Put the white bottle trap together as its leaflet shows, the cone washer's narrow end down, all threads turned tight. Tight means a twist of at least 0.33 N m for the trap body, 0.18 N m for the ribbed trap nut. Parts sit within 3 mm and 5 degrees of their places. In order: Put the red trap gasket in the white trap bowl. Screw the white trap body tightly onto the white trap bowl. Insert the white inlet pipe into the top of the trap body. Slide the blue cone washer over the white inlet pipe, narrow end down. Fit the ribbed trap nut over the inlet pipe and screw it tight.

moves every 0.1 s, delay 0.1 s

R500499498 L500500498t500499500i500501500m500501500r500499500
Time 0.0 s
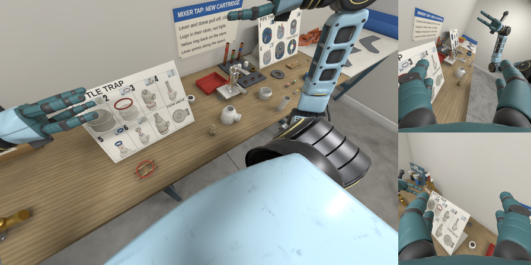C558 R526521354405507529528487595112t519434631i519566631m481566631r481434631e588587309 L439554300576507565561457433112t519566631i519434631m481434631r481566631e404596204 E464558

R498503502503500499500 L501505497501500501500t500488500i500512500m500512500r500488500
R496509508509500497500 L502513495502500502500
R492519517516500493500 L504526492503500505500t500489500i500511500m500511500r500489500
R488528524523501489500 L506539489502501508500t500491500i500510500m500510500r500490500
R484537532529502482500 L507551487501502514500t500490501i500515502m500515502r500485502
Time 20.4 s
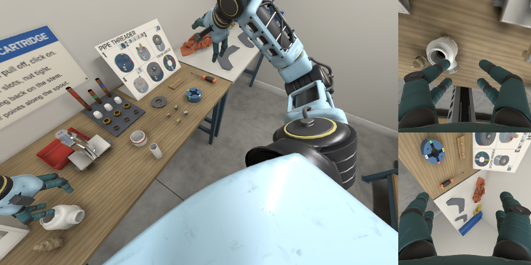C558 R512559384479571568442435549112t519434631i519566631m481566631r481434631e583563325 L396610257500600500540500592046t519531631i519469631m481469631r481531631e390570182 E464558

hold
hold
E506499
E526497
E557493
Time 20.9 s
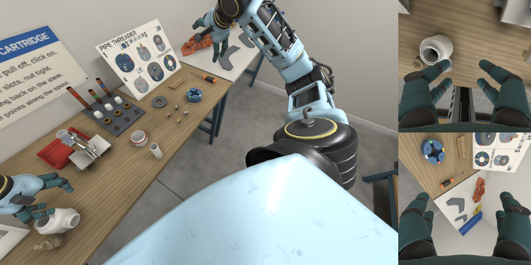C558 R514559384480571568442435550112t519434631i519566631m481566631r481434631e584563324 L396610258500600500541500591046t519531631i519469631m481469631r481531631e390570183 E464557

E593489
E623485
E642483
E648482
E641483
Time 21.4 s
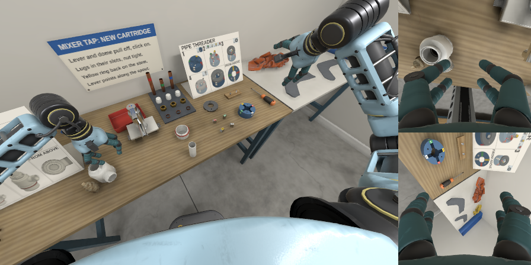C555 R580560364511571570470435570112t519434631i519566631m481566631r481434631e617564279 L420611301500600500576500565046t519531631i519469631m481469631r481531631e381572236 E490554

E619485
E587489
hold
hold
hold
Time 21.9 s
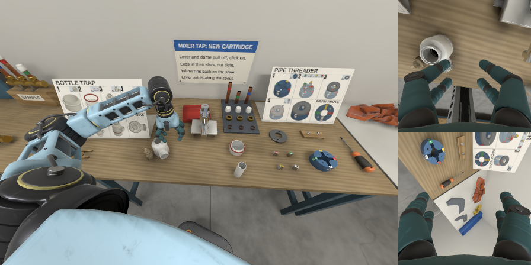C550 R644561296548571552514435575112t519434631i519566631m481566631r481434631e627566206 L475613335500600500599499511046t519531631i519469631m481469631r481531631e407573302 E524550

hold
hold
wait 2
L494499500500508500500
L487499501500517500500
L477499502500531500500
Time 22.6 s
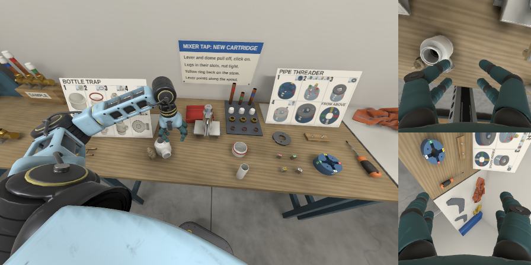C550 R645562294549571551515435575112t519434631i519566631m481566631r481434631e626566204 L476613335500600500600500505046t519531631i519469631m481469631r481531631e408573304 E525550

L469499503500540500500
L464499504500547501500
L463499504500548501500
L468499504500542500500
L476499503500533500500
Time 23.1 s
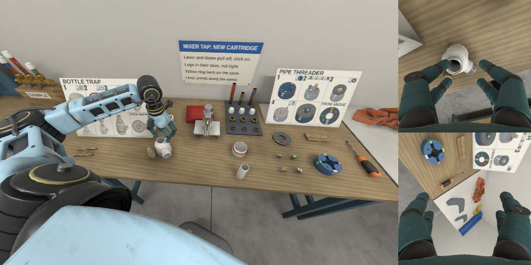C550 R645561294549571551515435575112t519434631i519566631m481566631r481434631e627566204 L464613337500600500586500449046t519531631i519469631m481469631r481531631e400564298 E525550

L486499501500520500500
hold
hold
L499500499
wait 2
L499505499
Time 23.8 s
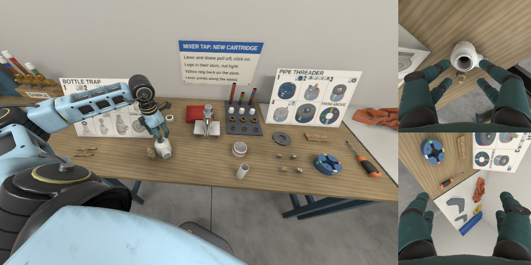C550 R645561294549571551515435575112t519434631i519566631m481566631r481434631e627566204 L459613338500600500571500430046t519531631i519469631m481469631r481531631e396559294 E525550

L499512499
L499518499
L499521499
L499520499
L499519499
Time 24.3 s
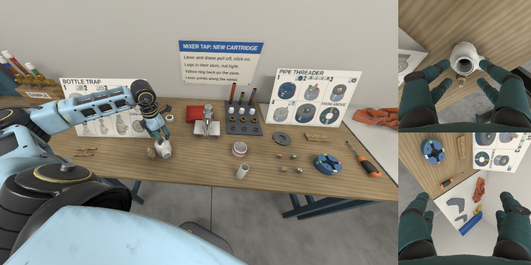C550 R645561294549571551515435575112t519434631i519566631m481566631r481434631e627566204 L458617338500600500571500430046t519531631i519469631m481469631r481531631e396560294 E525550

L499516499
L500513499
L500507499
hold
hold
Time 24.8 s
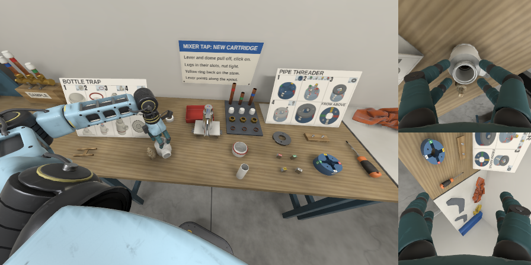C550 R645561294549571551515435575112t519434631i519566631m481566631r481434631e627566204 L458624338500600500571500430046t519531631i519469631m481469631r481531631e396561294 E525550

hold
Lt500494500i500506500m500506500r500494500
Lt500488500i500512500m500512500r500488500
Lt500488500i500512500m500512500r500488500
Li500509500
Lt500491497i500513496m500513496r500487496
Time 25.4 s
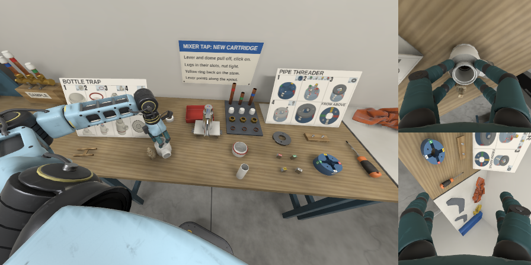C550 R645561294549571551515435575112t519434631i519566631m481566631r481434631e627566204 L458625338500600500571500430028t519521631i519477631m481478631r481523631e396561294 E525550

Lt500482492i500527488m500526488r500474488
Lt500476488i500535480m500534480r500467481
Lm500532482r500469483
Lt499480491i500533482r500471484
hold
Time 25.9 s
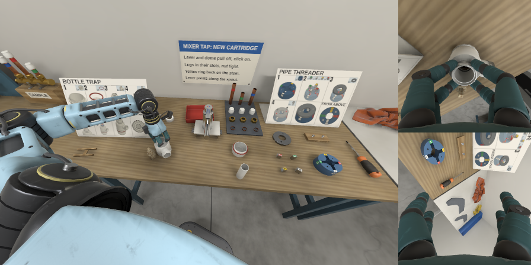C550 R645561294549571551515435575112t519434631i519566631m481566631r481434631e627566204 L458625338500600500571500430019t520517629i519481630m481483630r481516630e396561294 E525550

hold
L499489499
L499477499
L500459499502497499500
L501444499505491499500
L503431499510476497500t498478488i500537477m500534479r500467480
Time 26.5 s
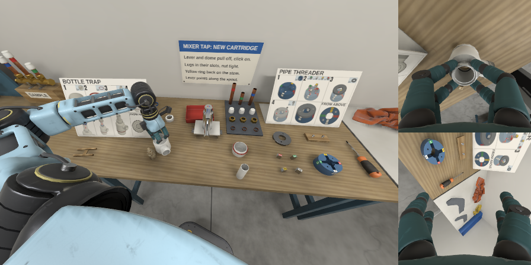C550 R645561294549571551515435575112t519434631i519566631m481566631r481434631e627566204 L458617338500600501573500431019t520517630i519481630m481483630r481516630e396559293 E525550

L506423499515461495500t498475486i500540473m500538475r500463476
L514420501518452491500t498472484i500543469m500541471r500460472
L523422503518450487500
L537429502515451482500e530525537
L549438499512452478500e542521547
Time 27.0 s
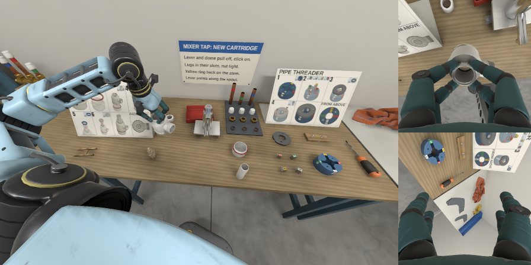C550 R645561294549571551515435575112t519434631i519566631m481566631r481434631e627566204 L463588339503598521597502474018t520516629i519482630m481484630r481516629e395554294 E525550

L563453493507454474500e548506548
L572467487503456471500e546493542
L578483481498457469500e546488536
L578495476493456468500e546491531
L576507472488454468500e546494527
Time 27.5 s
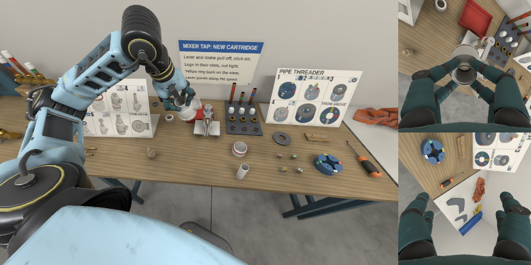C550 R645561294549571551515435575112t519434631i519566631m481566631r481434631e626566204 L488569336517591538587468538018t520516629i519482630m481484630r481516629e412557311 E525550

L572514473483453469500e548500523
L568515482480453472500
L567512495477453476500
L569508512476452482500
L572507524475451486500
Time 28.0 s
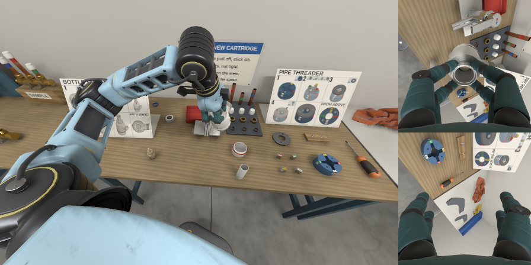C550 R645562294549571551515435575112t519434631i519566631m481566631r481434631e626566204 L521574329530590533518461590018t520516629i519482630m481484630r481516629e434557321 E525550

L573513532475449491500
L570524533475448495500
L561541530476447500500
L549555524477447504500
L533564517480449507500
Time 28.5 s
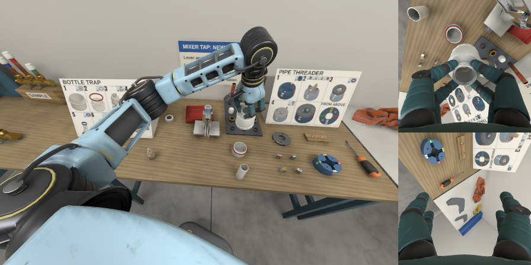C550 R644562294549571551515435575112t519434631i519566631m481566631r481434631e626566203 L547581340520596518454493588018t520516629i519482630m481484630r481516629e466558322 E525550

L519565510484453508500
L508557505488461508500
L502544502492470507500
L499527500496482505500
Lt498473485i501543468m501541470r501461472
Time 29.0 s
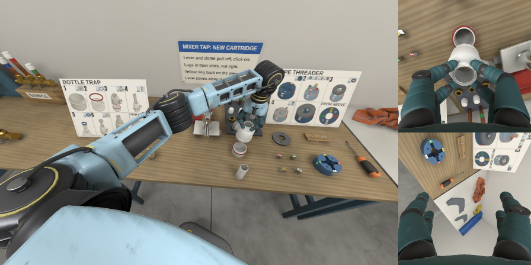C550 R644562294549571551515435575112t519434631i519566631m481566631r481434631e626566203 L556607345501600501409501541018t520516629i519482630m481484630r481516629e485562314 E525550

hold
Li501543468m501540470r501461472
L498499499500500499500i501543469m501540471r501461473
Li501543469m501540471r501461473
Li501543469m501540471r501461473
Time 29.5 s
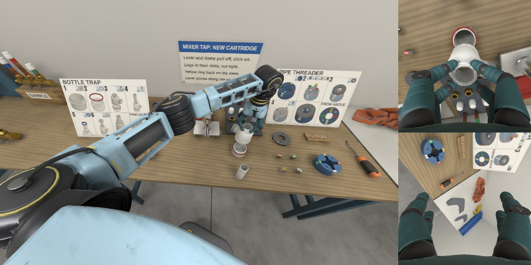C550 R644562294549571551515435575112t519434631i519566631m481566631r481434631e626566203 L556609345500600500407499537018t520516629i519482630m481484630r481516629e487563313 E525550

Li501543469m501540471r501461473
L497501496i501543468m501540470r501461472
L495502491i501543468m501540470r501461472
L492505484t498473486i501543469m501540471r501461473
L490506478499500499500i501543469m501540471r501461473
L489508477i501543468m501540471r501461472
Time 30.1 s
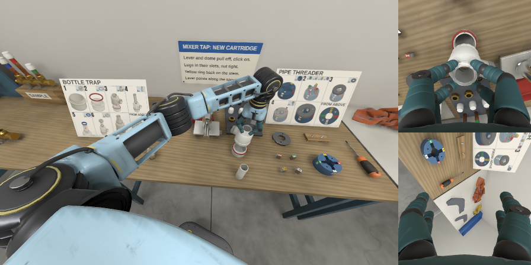C550 R644562294549571551515435575112t519434631i519566631m481566631r481434631e626566203 L555610342500600500407500537018t520516629i519482630m481484630r481516629e484565314 E525550

L492508482i501543468m501540471r501461472
L494508488i501543468m501540471r501461472
L497507494i501543468m501540471r501461472
L498506497i501543468m501540471r501461472
L499505499i501543468m501540471r501461472
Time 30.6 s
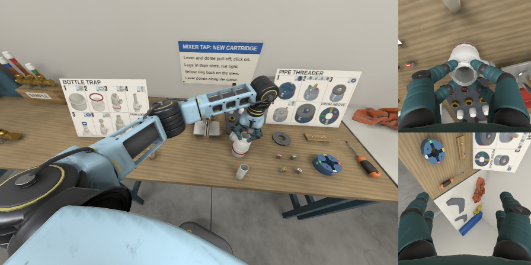C550 R644562294549571551515435575112t519434631i519566631m481566631r481434631e626566203 L553613336501600500407501537018t520516629i519482630m481484630r481516629e479570316 E525550

L498504500i501543468m501540471r502461472
Li501543468m502540471r502461472
Li501543468m502540471r502461472
Li502543468m502540471r502461472
Li502543468m502540471r502461473
Li502543468m502540471r502461473
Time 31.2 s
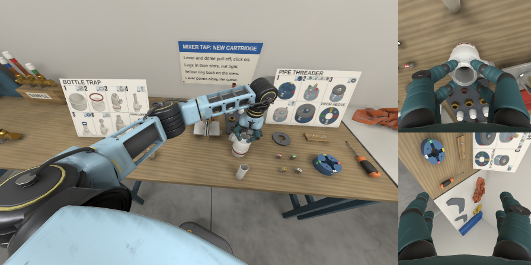C550 R644562294549571551515435575112t519434631i519566631m481566631r481434631e626566204 L553615336501600499407501537018t520516629i519482630m481484630r481516629e479570316 E525550

L499501499i502543468m502540471r502461473
L499505499i502543468m502540471r502461472
L498509500500504500500i502543468m502540471r502461472
L498510500500524500500i502543468m502540471r502461472
L498510500500546500500i502543468m502540471r502461473
L498510500500564500500t499472484i500542470r500460471
L498510500500571500500
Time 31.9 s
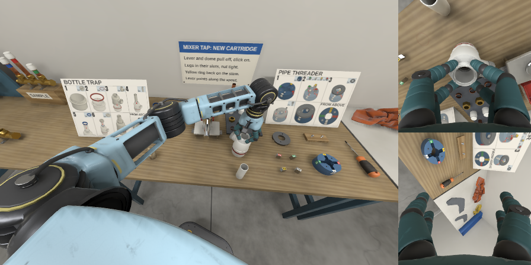C550 R645562294549571551515435575112t519434631i519566631m481566631r481434631e626566204 L553615337501600500417501556018t520516629i519482630m481484630r481516629e480570317 E525550

L498510500501573500500
L498510500501573500500
L498510500501573500500
L498510501501573500500
L498510501501573500500e499503500
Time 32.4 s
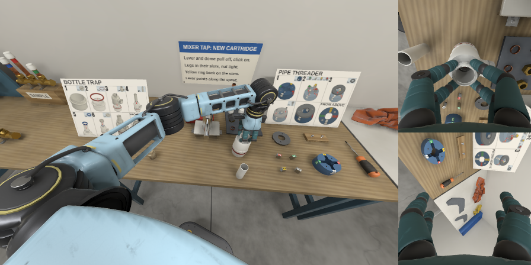C550 R645562295549571551515435575112t519434631i519566631m481566631r481434631e626567205 L554615337501600499515500599017t520516629i519482629m481484629r481516629e479567318 E525550

L498510501501573500500e499503500
L498510501501573500500
L498510501501573499500
L498510502501573499500
L498510502501573499500
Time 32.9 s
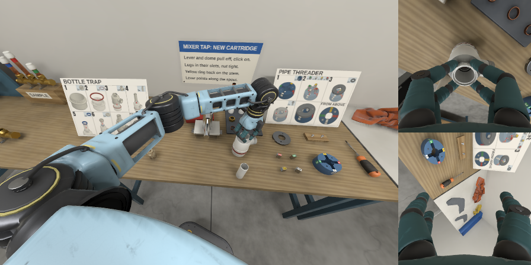C550 R645561295549571551515435575112t519434631i519566631m481566631r481434631e626567205 L554615336501600499589500545017t521516629i519482629m481485629r481516629e479565318 E525550

L498510502501573499500
L499510502500573499500
L499510502500573499500
L499510501500573499500
L499510501501573499500
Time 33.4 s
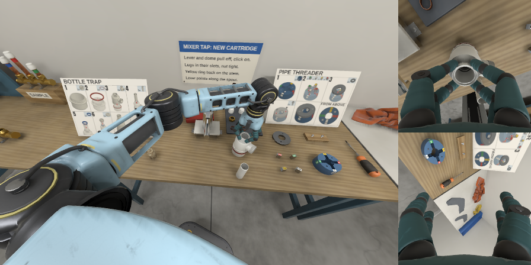C550 R645561295549570551515435575112t519434631i519566631m481566631r481434631e627567205 L553615337500600499578499437017t521516629i519482629m481485629r481516629e479563319 E525550

L499510501501573499500
L499510501500573499500
L499510501500573499500
L499510501500573499500
L499510500500573499500
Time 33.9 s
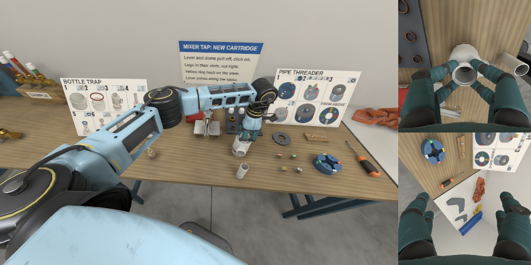C550 R645561295549571551515435575112t519434631i519566631m481566631r481434631e627566205 L553615337500600500494500400017t521516629i519482629m481485629r481516629e479561319 E525550

L499510500500573499500
L499510500500570499500
L499510500500550499500
hold
L499510500499510500500
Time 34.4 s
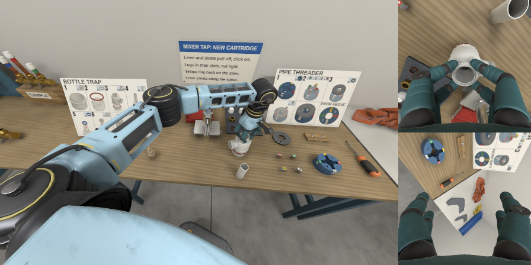C550 R645561295549571551515435575112t519434631i519566631m481566631r481434631e626566205 L553615337501600500413501450017t521516629i519482629m481485629r481516629e479559319 E525550

L499510500499503500500
hold
hold
L498504500t499486494i500524489m500523489r500477489
L498500500t500501500i500501500m500501500r500501500
L498499500t500502500i500498500m500498500r500502500
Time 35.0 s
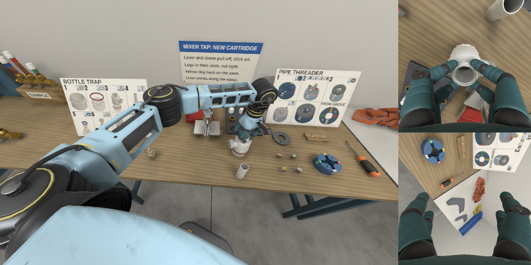C550 R645561295549571551515435575112t519434631i519566631m481566631r481434631e626566205 L553615337501600500410500457018t521516629i519482630m481484629r481516629e479559319 E525550

L498499499500496499500t500503500i500496500m500496500r500504500
L498499499500477500500t500503500i500496500m500496500r500503500
L498499499500455500500
L499499499499438500500m500498500
L499500499499431500500i500500499
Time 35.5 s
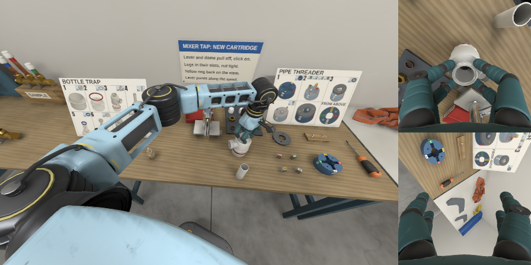C550 R644561294549571551515435575112t519434631i519566631m481566631r481434631e626566204 L553614336501600500420500439028t521521629i519477630m481480630r481521629e478559318 E525550

L499500499499429500500i500501500e501508498
L498500499499429500500
L498500499500429500500
L498500500500429500500
L498500500500429500500
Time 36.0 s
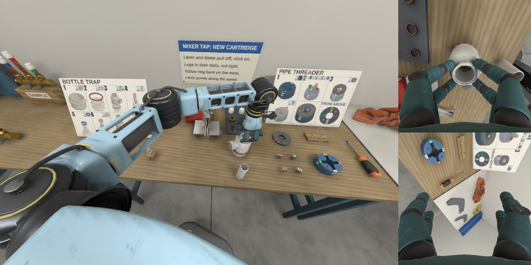C550 R644561294549571551515435575112t519434631i519566631m481566631r481434631e626566204 L553615336501600499519499402028t521522629i519477630m481479630r481522629e478561318 E525550

L498500499499429500500
L498500499499429500500
L499500499499429500500
L499499499499429500500
L499499499499429501500
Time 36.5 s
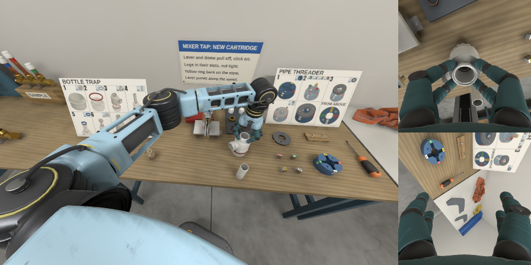C550 R644561294549571551515435575112t519434631i519566631m481566631r481434631e626566204 L553615336501600499594499466028t521522629i519478630m481479630r481522629e477563318 E525550

L498499499499429501500t499501500i500499500m500498500r500501500
L498500499499429501500
L498500499500429500500t499502501m500498501r500502501
L499500500500429500500t499503501i500498501m500497501r500503501
L499500500500429500500i500497501m500497501r500503501
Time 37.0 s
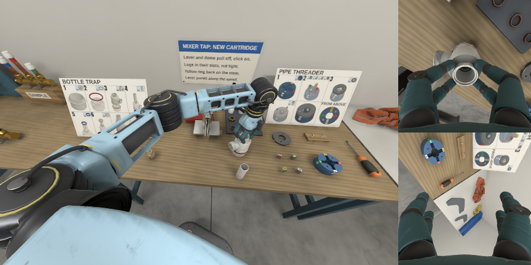C550 R644561294549571551515435575112t519434631i519566631m481566631r481434631e626566204 L553615336501600499584500555030t520523629i519477630m481477630r481522630e478564318 E525550

L499500499499429500500t499502501r500503501
L498499499499429500500t499502501m500498501
L498499499499429500500e504509497
L498499499499429501500i500499500
L499500499499433500500t500494500i500505500m500506500r500494500
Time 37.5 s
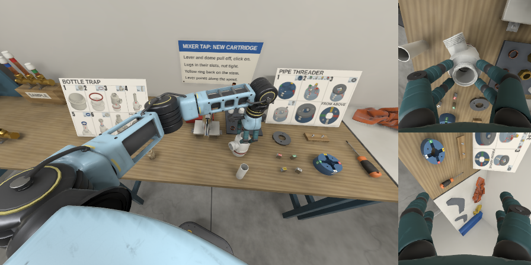C550 R644561294549571551515435575112t519434631i519566631m481566631r481434631e626566204 L553615336501600500486500599036t519526631i519474631m481474631r481526631e478566317 E525550

L499500499499452500500t500497499i500505499m500506499r500495499
L499500499500474500500t500486496i500521493m500522493r500479493
Lt500495500i500504500m500505500r500495500
Lt500501501i500499501m500500501r500500501
L498499500t500489496i500518493m500518493r500481493
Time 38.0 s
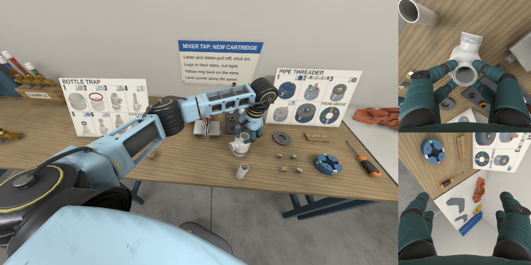C550 R644561294549571551515435575112t519434631i519566631m481566631r481434631e626566204 L553615336501600500438501578024t519520630i519480630m481481630r481520630e479568316 E525550

Lt500477489i500537480m500536479r500464480
Lt500469483i500544469m500544468r500456468
L498500500500501500500t499471484i500542470m500542469r500457469
L498504499500506500500t499472485m500540471
L498508499500515500500i500541471r500458470
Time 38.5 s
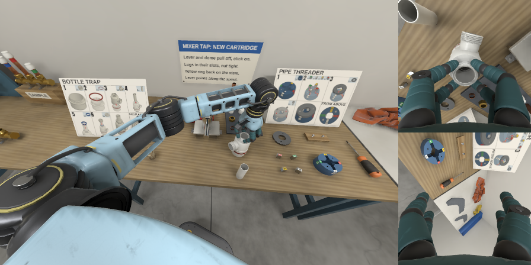C550 R644561294549571551515435575112t519434631i519566631m481566631r481434631e626566204 L553615336501600500438501579017t520517629i519483629m481485630r481517630e479568316 E525550

L499509499500534500500t498474486
L499509500500554500500
L499509500500569500500
L499509500500575500500
L499509500500576500500
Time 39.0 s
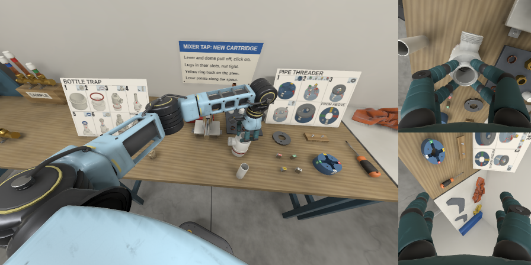C550 R645561294549571551515435575112t519434631i519566631m481566631r481434631e627566205 L553615337501600500486500599017t520516629i519483629m481485630r481517630e479567318 E525550

L500509500501576500500
L500509500501577500500
L500509500501577500500
L500509500501577500500
L500509500501576499500
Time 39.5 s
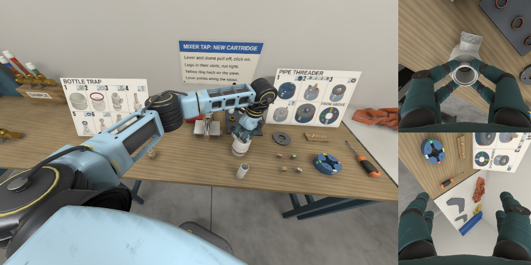C550 R645561295549571551515435575112t519434631i519566631m481566631r481434631e627566205 L553615337501600499581500558017t520516629i519483629m481485630r481517630e479564318 E525550

L500509500501576499500
L500509500501577499500
L500509499501577499500
L500509499501577499500
L500509499501577499500
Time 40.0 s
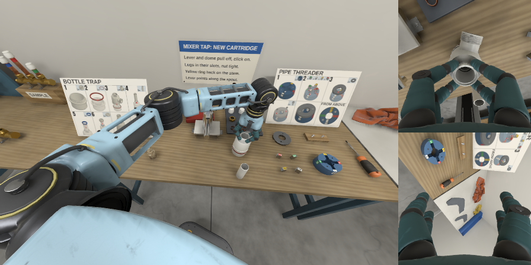C550 R645561294549571551515435575112t519434631i519566631m481566631r481434631e627566205 L553615337500600499583499444017t520517629i519483629m481485629r481517630e479562318 E525550

L499509499501577499500
L499510499500576498500
L499510499500576498500
L498510500500576498500
L498510500501577499500
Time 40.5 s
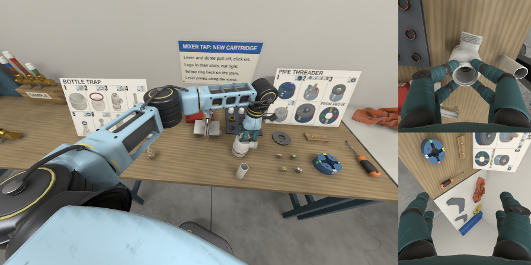C550 R645561294549571551515435575112t519434631i519566631m481566631r481434631e626566205 L553615337500600499489499401017t520517629i519483629m481485629r481517630e479560319 E525550

L498510500500577499500
L498510500500573499500
L498510501499552499500
L498509501499528499500
L498509501499510499500
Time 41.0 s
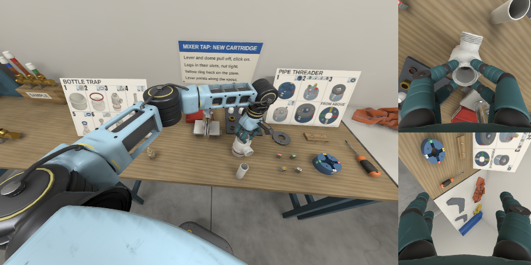C550 R645561295549571551515435575112t519434631i519566631m481566631r481434631e626566205 L553615337500600500414500449017t520516629i519483629m481485629r481517630e479559319 E525550

hold
hold
hold
L498504500t499486494i500523489m500523489r500476489
L498500500t500499500i500499500m500501500r500501500
L498499500t500502500i500498500m500498500r500502500
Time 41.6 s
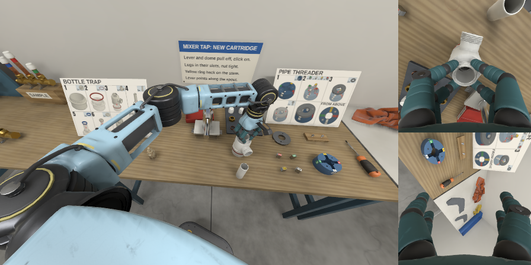C550 R645561295549571551515435575112t519434631i519566631m481566631r481434631e626566205 L553615337500600500410500457018t521517629i519483629m481484630r481517630e479559319 E525550

L498499499500496499500t500504500i500497500m500496500r500504500
L498499498500477499500t500504500i500497500m500497500r500503500
L498500498500455500500
L499499499499438500500r500502500e502506498
L499500499499432500500t500499500
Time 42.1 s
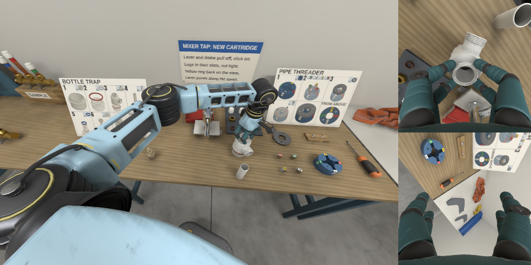C550 R644561294549571551515435575112t519434631i519566631m481566631r481434631e626566204 L553615336501600500427501432028t521522629i519478630m481480630r481522630e478559318 E525550

L499500500499430500500t500499500
L498500499499429500500
L498500499499429500500
L498499499499429500500
L498500499500429500500
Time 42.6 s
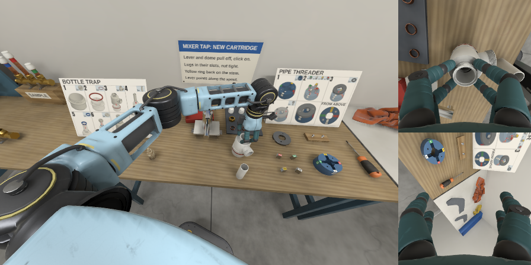C550 R644561294549571551515435575112t519434631i519566631m481566631r481434631e626566204 L553615336501600499509499400027t521521629i519478630m481479630r481523630e478561318 E525550

L499500500500429501500
L499500500500429501500
L499500500499429500500
L498499499499429500500
L498499499499429500500
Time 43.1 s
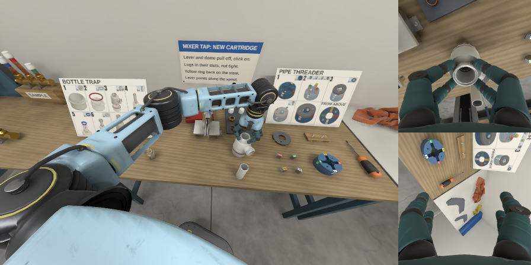C550 R644561294549571551515435575112t519434631i519566631m481566631r481434631e626566204 L553615336501600499594499466027t521521629i519478630m481479630r481523630e478562318 E525550

L498499499499429500500
L499500499500429500500
L499500499500429500500e503507498
L499500499499429501500
L498500499499429500500t499501500i500499500m500497500r500501500
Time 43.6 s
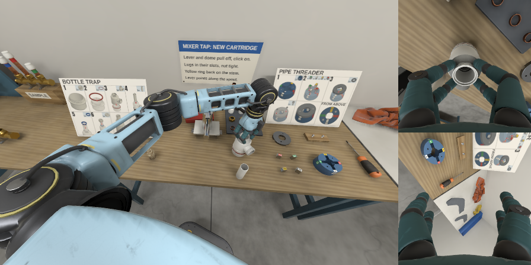C550 R644561294549571551515435575112t519434631i519566631m481566631r481434631e626566204 L553615336501600500578499563028t521521629i519478630m481479630r481523630e478563318 E525550

L498499499499429500500t499502500i500498500m500496500
L498499499499429500500t499503501i500498501r500502501
L498499499499429500500i500498501m500497501
L499500499499429501500t499503502i500498501m500498501r500502501
L499500499499433501500t499496501i500504501m500504501r500495501
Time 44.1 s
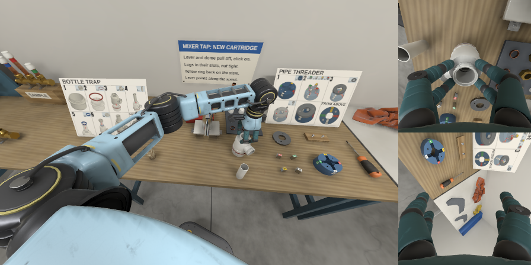C550 R644561294549571551515435575112t519434631i519566631m481566631r481434631e626566204 L553615336501600499486501599033t520524630i519475631m481475631r481525631e478566317 E525550

L499500500499452500500t499498500i500504499m500504499r500495499
L499500500500474500500t499486496i500522493m500522493r500478493
L498500500500491500500t500495500i500505500m500505500r500495500
Lt500499500i500501500m500501500r500498500
Lt500487495i500520492m500519492r500479491
